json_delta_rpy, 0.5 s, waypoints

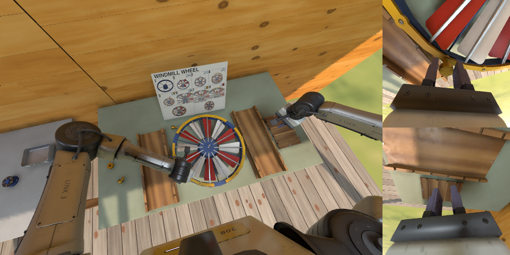R 356 -508 193, 0 1 -100, 95 32 0, 22. L 253 19 109, 0 1 -100, -63 -78 0, 34. Base. Head -15 69. Camera 214 -14 801, 35 -9 -93, -26 -97 0

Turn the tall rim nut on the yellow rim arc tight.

{"right": {"position": {"x": 0.1, "y": -0.3, "z": 0.2}}, "left": {"position": {"x": 0.1, "y": 0.1, "z": -0.5}, "rotation": {"roll": -0.2, "pitch": -0.4, "yaw": 66.0}}}
